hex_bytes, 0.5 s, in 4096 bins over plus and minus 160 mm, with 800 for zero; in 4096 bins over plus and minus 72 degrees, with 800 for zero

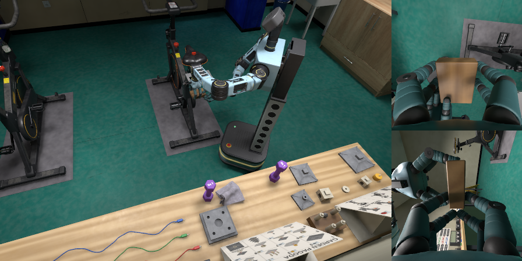R 112 1143 1231, -95 -2 -30, -2 100 1, 22, tips 19 -19 131, 19 20 130, -19 7 127, -19 -7 127. L 44 1135 1244, 1 100 3, -38 -2 93, 64, tips 19 40 131, 19 -40 131, -19 -40 131, -19 40 131. Base. Camera 1206, 3 78 62, 100 -4 0

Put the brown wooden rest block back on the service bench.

800800800800800800A928007977FB8008528038008DB82D80072582D8008008008008008008EA800800800800800800800800800800800800800800800
